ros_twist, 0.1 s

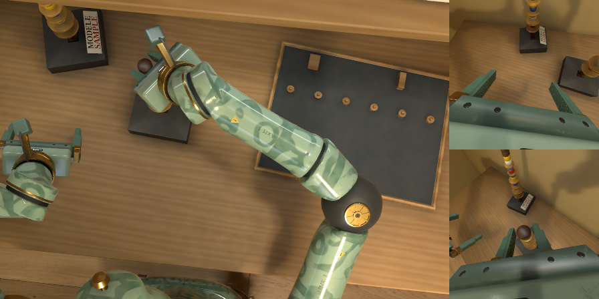R 627 52 309, 42 56 -71, 81 -59 1, 36. L 503 248 218, 64 24 -73, 8 -97 -24, 110. Base. Camera 323 -120 1154, 19 2 -98, 10 -100 0

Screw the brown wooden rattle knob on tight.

right_twist: {linear: {x: 0.003, y: -0.004, z: -0.003}, angular: {x: -0.01, y: -0.01, z: 1.76}}
right_gripper: {position: 0.036}
left_twist: {linear: {x: 0.000, y: 0.000, z: 0.000}, angular: {x: 0.00, y: 0.00, z: 0.00}}
left_gripper: {position: 0.110}
cmd_vel: {linear: {x: 0.000, y: 0.000}, angular: {z: 0.00}}
